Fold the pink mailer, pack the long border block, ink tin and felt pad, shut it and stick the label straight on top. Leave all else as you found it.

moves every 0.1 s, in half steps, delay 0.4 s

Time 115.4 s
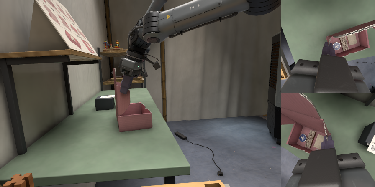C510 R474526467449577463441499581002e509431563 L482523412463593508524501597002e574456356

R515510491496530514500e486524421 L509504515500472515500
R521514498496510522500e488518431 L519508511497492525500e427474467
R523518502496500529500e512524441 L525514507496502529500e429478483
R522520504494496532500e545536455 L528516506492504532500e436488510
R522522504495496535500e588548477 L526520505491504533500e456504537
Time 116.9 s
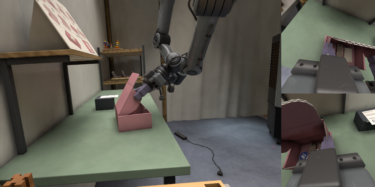C510 R485535464408536485485503599002e536461525 L493530417423562483476498597002e549456363

hold
hold
hold
L503502499
L524514505499504502500e526508505
L551528508497506501500e555516510
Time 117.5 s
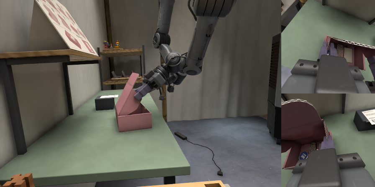C510 R485535464408536485485503599002e536461526 L493530417423562483476498597016e549456363

L553518494496504498500e560510495
L534494469498504499500e546494466
R498500499 L514470451492520488500e533466414
L504450449486544474500e517436371
L493440457483554470500
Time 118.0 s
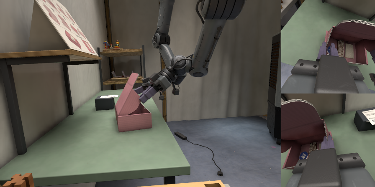C510 R485535464408536485485502599002e535461526 L501534418423562484479499598016e558458363

L487442472483552470500
R500500500499500502500 L485448484484548473534
L487456494487540476500
R500500500 L489466499489532482500
L486472502492528483500
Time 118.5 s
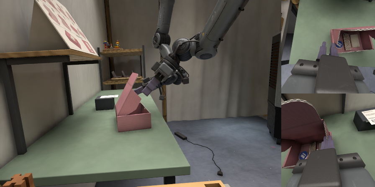C510 R485535464408536486486502599002e536461526 L502523407433574500511511599016e561446340

L486472502492528483500
L488472501490528484500
L488474508490528482500e464492501
L485476513490526482500e443498513
L483476514490526482500e426498523
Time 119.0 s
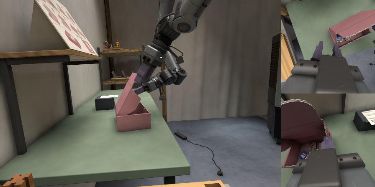C510 R485535464408536486485502599002e536461525 L498512406450586510546516587043e556429324

L483478514490526482500e417494528
L483478518488532479500e403492539
L476474537484544473500e376492568
L470472555480556467500e346472594
L472476566477562463500e334440617
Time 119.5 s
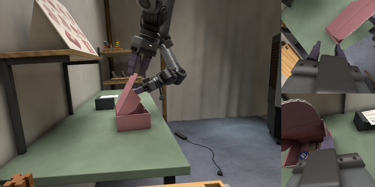C510 R485535464408536486485502599002e536461525 L494505409466593514569515571050e544426325

L474482572477558465500e349422633
L476490577484536477500e389428621
L480498577e431450596
L487504562e459468569
L491506549e474478552
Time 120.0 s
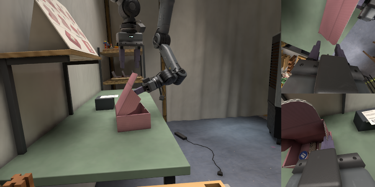C510 R485535464408536486485502599002e536461525 L488499421498600506596501529050e510419345

L494504528e487486529
hold
L502500501
hold
L500506500
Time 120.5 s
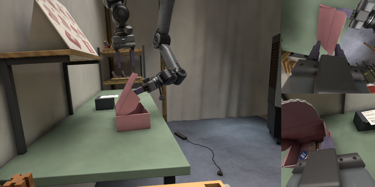C510 R485535464408536486486502599002e536461525 L484499438505600500598495519050e492406369

L490534498500504500500e498500510
L486560496500506500500e496502518
L503554499
L522536504
L528530506
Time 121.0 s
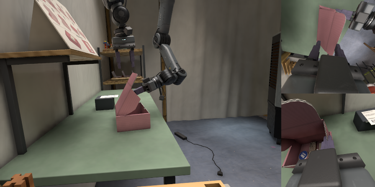C510 R485535464408536486486502599002e536461525 L484500439505600501598495519050e491406371

L524534505
L519540502
L513542501
L504540500e514530504
L498534499500500500495
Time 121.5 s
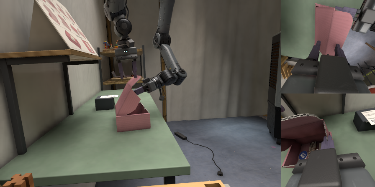C510 R485535464408535486486502599002e536461525 L487512439505600500599495516050e492409374

L495530497
R500498500500500500516 L494524499501500498500
L496516498
hold
hold
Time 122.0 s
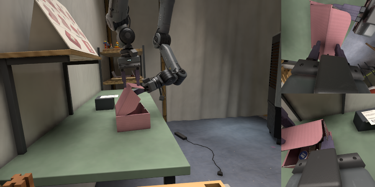C510 R485535464408536486486502599002e536461525 L489521439506600501599494516050e495416375

R504500502498498499500 L498504499500498500494
R523492506500490500500e505496531
R545480516500480500500e514490559 L498504499498500504490
R546476539500474500500e510478593 L496508498495500515500
R530474560500472500500e504464610 L496512498494500528493
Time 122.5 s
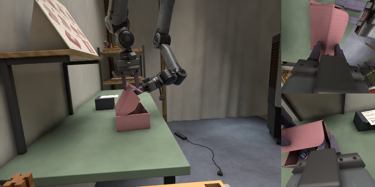C510 R485535464408536486486502599018e536461525 L488523439507600501598493516045e495417376

R510476569500482500500e509462601 L492512498495500535500
R495478564e513466577 L490510498494500537500
R493486534e510482540 L493506497495500531500
R497496512 L495502497497500516500
hold
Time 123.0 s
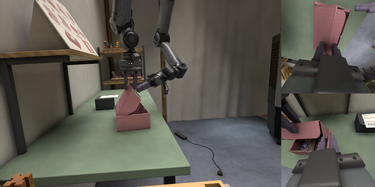C510 R494529474412536468467502594018e538456544 L487524439493600499598507516031e495418376

hold
L499502497499500502500
hold
hold
L500500500
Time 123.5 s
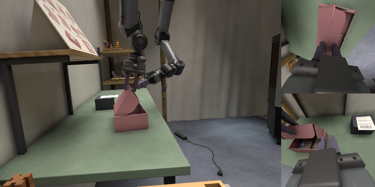C510 R493527481413536467466503594018e540452554 L486525439476597496596524516031e496419377

hold
hold
hold
hold
R506500516500500500510e512494512 L508510502499500513500
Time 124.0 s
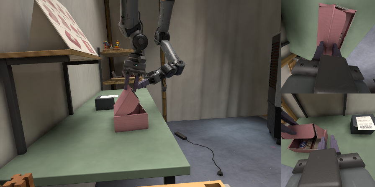C510 R493527481413536467466503594018e540452554 L486525439475597496596525516031e496419377

R511500534504498502500e525488527 L517520501495500526500
R514502551521494503500e527480537 L527532504492500536500
R511502553540488505500e515476540 L527538504493500543500
R503500556549484507500e511474538 L524540505492500547500
R498502556555484510500e510476535 L521542503492500547500
R494504557555484510500 L519542502492500545500
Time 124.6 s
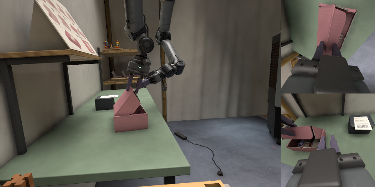C510 R494527485413537467465499594018e543450556 L489528439463593494592537515031e497422379

R486504553555484510500 L515538500494500537528
R479504554556484508500 L511524501500500504500
R475504550556484508500 L507510499505500469500
R465504543555482510500 L505502498508500449500
R461506542555482510500 L513504500511500439500e474468427
